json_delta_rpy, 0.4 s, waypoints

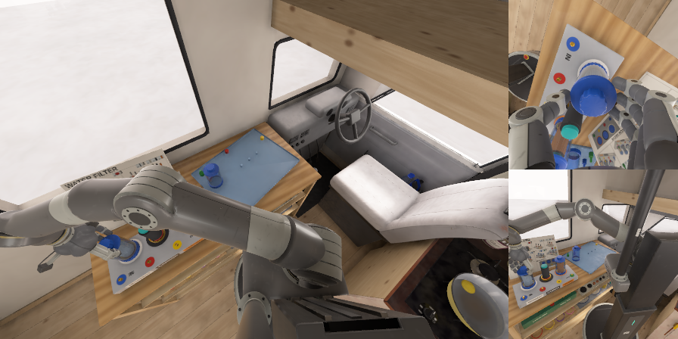R 148 715 192, 0 0 -100, 55 83 0, 78, tips 0 -51 176, 30 40 178, 0 50 178, -30 41 178. Base. Camera 10 154 898, 55 -3 -84, -5 -100 0

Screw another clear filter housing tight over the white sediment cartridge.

{"arm": {"position": {"x": -1.1, "y": 1.1, "z": 0.7}, "rotation": {"roll": 0.3, "pitch": 0.0, "yaw": -45.8}, "grip": 0.42, "thumb": {"thumb_x": 0.0, "thumb_y": 12.4, "thumb_z": -1.1}, "index": {"index_x": 0.0, "index_y": -3.5, "index_z": -0.3}, "middle": {"middle_x": 0.0, "middle_y": -9.7, "middle_z": -0.9}, "ring": {"ring_x": 0.0, "ring_y": -2.5, "ring_z": -0.2}}}
